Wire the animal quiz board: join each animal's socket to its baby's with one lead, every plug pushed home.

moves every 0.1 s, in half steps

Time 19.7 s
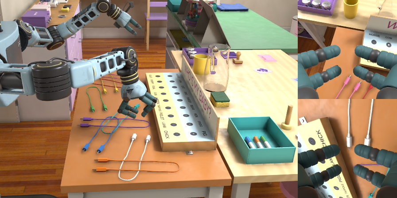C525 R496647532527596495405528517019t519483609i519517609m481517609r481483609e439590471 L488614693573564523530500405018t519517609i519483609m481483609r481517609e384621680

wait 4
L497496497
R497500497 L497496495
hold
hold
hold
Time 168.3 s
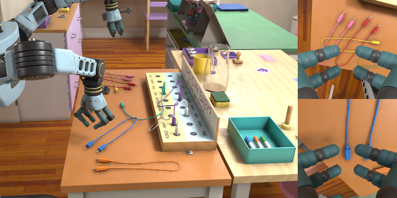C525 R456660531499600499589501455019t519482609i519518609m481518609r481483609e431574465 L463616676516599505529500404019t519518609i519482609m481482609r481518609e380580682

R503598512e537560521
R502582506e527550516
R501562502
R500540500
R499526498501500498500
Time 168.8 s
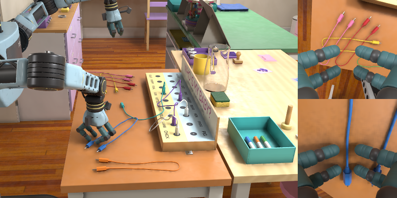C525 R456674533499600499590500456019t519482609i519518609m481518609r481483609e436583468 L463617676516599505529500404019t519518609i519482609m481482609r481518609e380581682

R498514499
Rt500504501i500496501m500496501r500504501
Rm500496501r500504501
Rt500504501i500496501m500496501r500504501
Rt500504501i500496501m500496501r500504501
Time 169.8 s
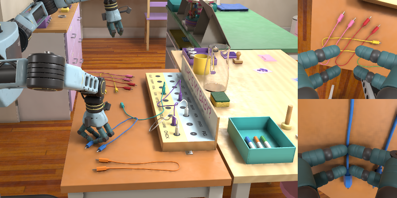C525 R456675533500600500590500456000t519493608i519508608m481510608r481491608e437584468 L463616676516599505529500404019t519518609i519482609m481482609r481518609e380581681

Rt500504501i500496501
Rt500504501i500496501
Rt500505500i500495500
Rt500501499i500498498m500498499r500502499
Rt500503497i500494496m500494497r500506497
Rt500506495i500490493m500490494r500510494
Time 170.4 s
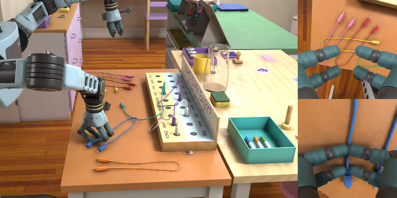C525 R456675533501600501590500456000t519495608i519507608m481510608r481491608e436584468 L463616676516598505529500404019t519518609i519482609m481482609r481518609e380581681

Ri500490493m500491494r500509494
hold
R499504496
R499500496
R499492496
R499480496
R498460499
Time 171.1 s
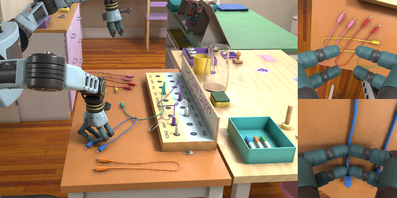C525 R456675533500600500590500456000t519495608i519507608m481508607r481492607e436583468 L463617676516599505529500404019t519518609i519482609m481482609r481518609e380581681

R498448499t500504497i500493495m500495497r500505497
R498456499t500503499i500495498m500498499r500503499
R498474499
Rt500503498i500495497m500497498r500503498
hold
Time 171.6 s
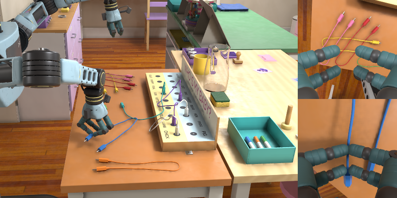C525 R456667533500600500590500456000t519495609i519507610m481509608r481491608e434581466 L463616676516599505529500404019t519518609i519482609m481482609r481518609e380581682

hold
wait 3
R502448499512498499500
R504400501526496497500
R512370507546492494500i500494496m500496497r500504497e435492418
R521374517560490490500t500504497i500493495m500495497r500505497e432510415
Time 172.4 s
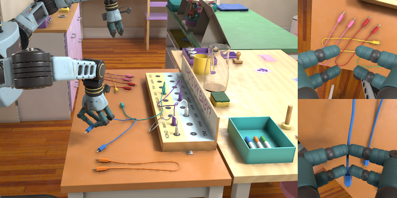C525 R457655533501599511590504457000t519495609i519507609m481509608r481491608e429579459 L463617676516599505529500404019t519518609i519482609m481482609r481518609e380581682

R535388532569490486500t500505496i500492494m500494496r500506496e442524429
R549402545572492481500i500491494m500493496r500507496e456532445
R565416557572494477500t500506495i500490493m500492495r500508495e474534465
R574426567573496472500t500507495i500489492m500491494r500508494e491536482
R584438573572500468500e504536493
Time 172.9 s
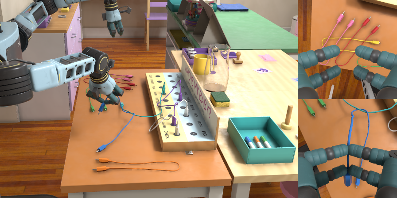C525 R468635544511582556594510467000t519495609i519507609m481508608r481492608e421584448 L463616676516599505529500404019t519518609i519482609m481482609r481518609e380581682

R589448578571504464500
R593462579571510463500t500505496i500492494m500495496r500505496
R598476580569516463500t500503498i500495497m500498498r500503498
R602488579567524464500
R607496577564532462500r500503498
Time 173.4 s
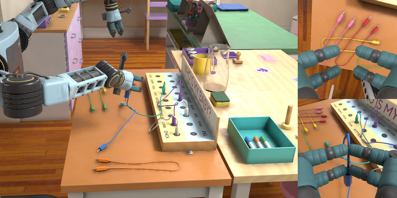C525 R487627561531542585593503464000t519495609i519507609m481509608r481492608e427594452 L463616676516598505529500404019t519518609i519482609m481482609r481518609e380581682

R612502578559540466500m500496498e567542580
R614504577553546467500t500504497i500494496m500495497r500504497e573524603
R618504576544556472500i500493495r500505497e575506627 Le502500499
R614504571535564476500t500505497m500494497
R599504561524572483500t500505496i500492494m500494496r500506496
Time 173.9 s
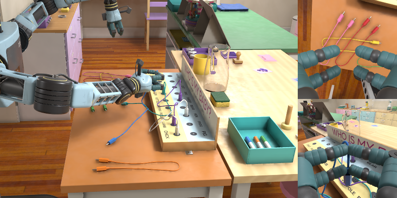C525 R512626577562503578578502437000t519495609i519507609m481509608r481492608e441599472 L463616676516598505529500404019t519518609i519482609m481482609r481518609e380581682

R579508547514578490500
R552516532503580497500t500503498i500495497m500497498r500503498
R528532519494578502500
R509568510491564505500
R499598504491546506500
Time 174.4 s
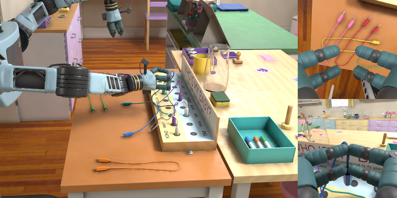C525 R524630583593497538538502407000t519495609i519507610m481509608r481492608e447601497 L463616676516598505529500404019t519518609i519482609m481482609r481518609e380581682

R496588501493528504500
R496552499497514503500
hold
hold
R498500499
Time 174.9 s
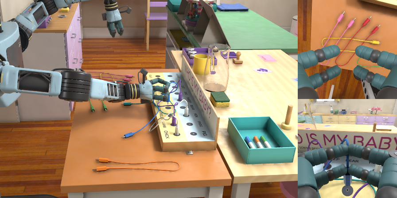C525 R524642583596500526526500404000t519495609i519507610m481509608r481492608e446608504 L463616676516599505529500404019t519518609i519482609m481482609r481518609e380581682

hold
R498504499
R495508497
R495512497
R496514499
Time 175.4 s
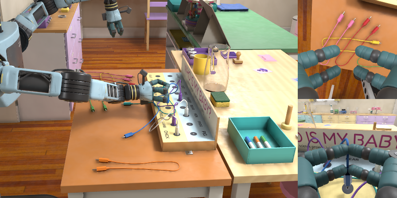C525 R524643583596500526526500404000t519495609i519507610m481509608r481492608e446609505 L463616676516599505529500404019t519518609i519482609m481482609r481518609e380581682

R500512500
R502512499
R502510499
R504510499
R502508499
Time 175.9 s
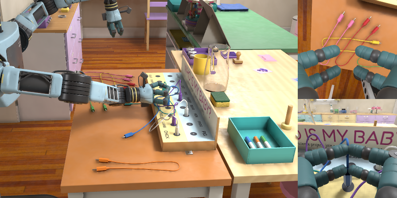C525 R525646584596500526526500404000t519495609i519507610m481509608r481492608e446610506 L463616676516599505529500404019t519518609i519482609m481482609r481518609e380581682

R502508499
R501510498
R499512498
R499516498
R498518499
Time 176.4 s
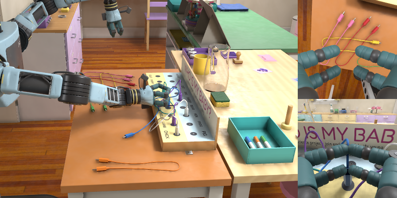C525 R525648584596500526526500404000t519495609i519507610m481509608r481492608e445612507 L463616676516598505529500404019t519518609i519482609m481482609r481518609e380581682

R499520498
R497522497
R499524498
R499524498
R499520498
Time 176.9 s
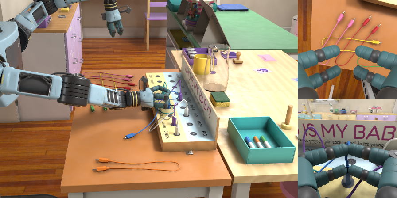C525 R525650584596500526526500404000t519495609i519507610m481509608r481492608e445613508 L463616676517598505529500404019t519518609i519482609m481482609r481518609e380581681

hold
Ri500494496m500496498
Rt500504497i500493495m500496497r500504497
Rm500495497r500505497
Rt500505496i500492494m500494496r500506496
R498518499
R498508499i500491493m500493495r500507495
R498500499
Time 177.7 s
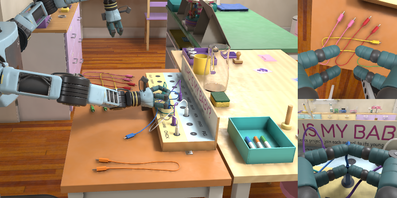C525 R525650584596500526526500404000t519495609i519507610m481508608r481492608e445614508 L463616676517598505529500404019t519518609i519482609m481482609r481518609e380581681

Rt500501497i500496495m500497497r500503497
Rt500493499i500504498m500504499r500495499
Rt500488500i500510500m500509501r500491501
Rt500489501i500511501m500509501r500490501
R498498499i500508501m500508502r500491502
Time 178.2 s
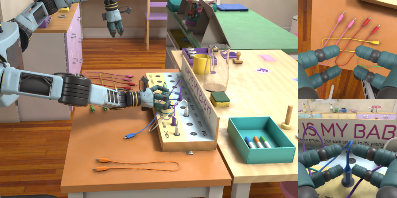C525 R525650584596501526526500404015t519484609i519515609m481516609r481484609e445613507 L463617676516599505529500404019t519518609i519482609m481482609r481518609e380581682

Rm500504501r500496501
Rm500501500r500499500
hold
Rr500501500
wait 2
R490494494
R481490493
R472476489
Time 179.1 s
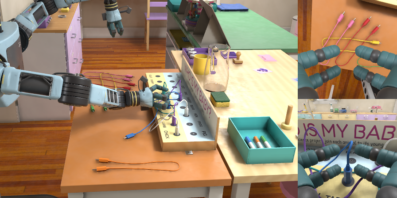C525 R524649584596500526526500404019t519482609i519517609m481518609r481482609e445613506 L463616676516599505529500404019t519518609i519482609m481482609r481518609e380581682

R470460489502498499500
R478436489509486502500
R487420489516470504500
R492424484520454507500
R489438476522442511500
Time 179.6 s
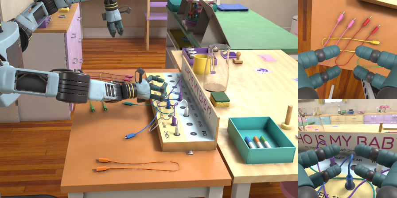C525 R520638582592500538538507408019t519482609i519518609m481518609r481483609e446605495 L463616676516599505529500404019t519518609i519482609m481482609r481518609e380581682

R482462463517434516500
R475478451510432522500
R466490441499436529500
R462496434490440532500
R461498432480448534500
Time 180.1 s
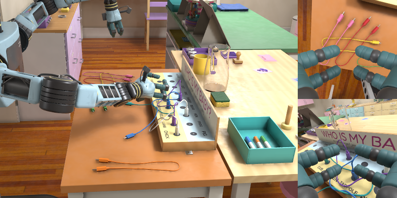C525 R514632574566509574571521433019t519482609i519518609m481518609r481483609e441601472 L463616676516599505529500404019t519518609i519482609m481482609r481518609e380581682

R461500432472454536500
R459498432463460541500
R455496433457464542500
R454494436450470544500
R452494436446476545500
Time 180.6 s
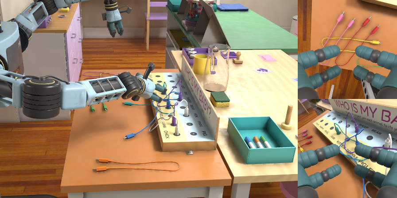C525 R506633562537542583581529449019t519482609i519518609m481518609r481483609e434596460 L463616676516599505529500404019t519518609i519482609m481482609r481518609e380581682

R452494438441484543500
R453494440437492542500
R454496444434498538500
R457496447433502536500
R463502454432508533500
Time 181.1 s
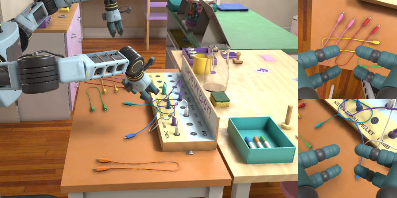C525 R496633550515580559576529442019t519482609i519518609m481518609r481483609e433581464 L463616676516599505529500404019t519518609i519482609m481482609r481518609e380581682

R469506463431512529500
R476516471428516525500
R482528480429518521500
R489556489436518515500
R492576494449516510500
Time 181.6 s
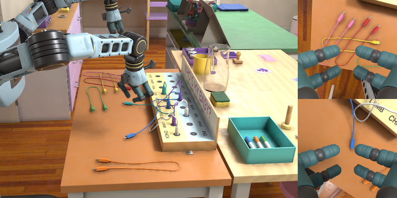C525 R491638544502599515566510425019t519482609i519518609m481518609r481483609e437572480 L463616676516599505529500404019t519518609i519482609m481482609r481518609e380581682

R495566497466512505500
R497540497
hold
hold
hold
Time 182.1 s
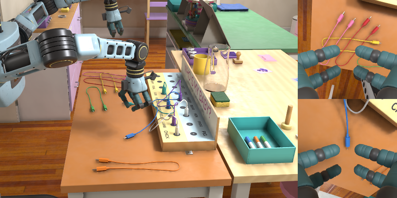C525 R490646543500600500562500421019t519482609i519518609m481518609r481483609e440573487 L463616676516599505529500404019t519518609i519482609m481482609r481518609e380581682

hold
R505532503500498500500
R510564508
R515592510
R515600510500498500500
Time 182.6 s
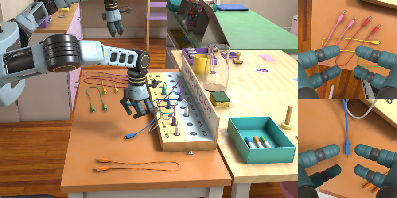C525 R492656544499600500562500422019t519482609i519518609m481518609r481483609e442578490 L463616676516599505529500404019t519518609i519482609m481482609r481518609e380581682

R511602510500496500500
R508598506e516552529
R505582503
R502560501
R499540498501500498500e507532502
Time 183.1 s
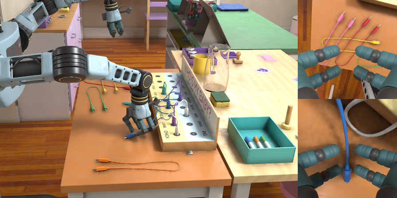C525 R494674546499600500564500423019t519482609i519518609m481518609r481483609e445587495 L463617676516599505529500404019t519518609i519482609m481482609r481518609e380581682

R498526499e505530495
hold
hold
Rt500504501i500496501m500496501r500504501
hold
